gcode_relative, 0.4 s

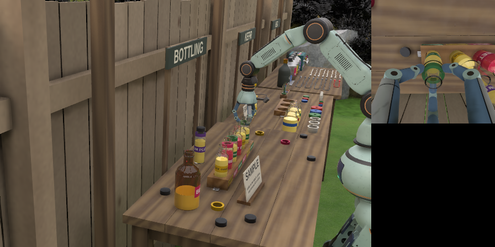R 534 -113 149, 0 1 -100, 50 86 1, 40, tips 0 -28 146, 25 14 146, -24 13 146. Base. Camera 153 1870 743, 31 -90 -30, -94 -34 4

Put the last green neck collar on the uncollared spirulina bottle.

G91 G1 X0.0 Y0.0 Z0.0 A0.0 B0.0 C0.0 S39.9
M100 (thumb) 0.0 -11.1 3.4
M100 (index) 13.4 7.4 5.0
M100 (middle) -13.5 8.8 5.7
